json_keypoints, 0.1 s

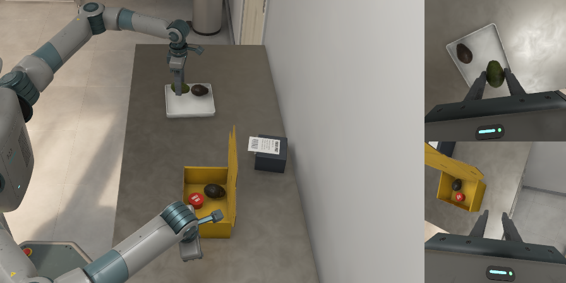R 672 -274 187, 18 37 -91, 17 -93 -34, 40. L 596 520 116, 2 1 -100, -15 -99 -1, 52. Base. Camera 658 -1040 1316, 4 72 -69, 100 -1 4
{"right": {"points": [651.3, -317.9, 296.3, 667.4, -246.1, 196.9, 677.4, -301.6, 176.5]}, "left": {"points": [593.9, 518.9, 236.4, 591.2, 484.6, 115.9, 601.7, 555.6, 116.9]}, "base": [0.0, 0.0, 0.000]}

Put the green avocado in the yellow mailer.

{"right": {"points": [651.2, -317.9, 296.2, 667.3, -246.1, 196.8, 677.3, -301.6, 176.4]}, "left": {"points": [603.3, 428.7, 240.9, 601.1, 395.9, 120.4, 616.8, 463.7, 121.7]}}
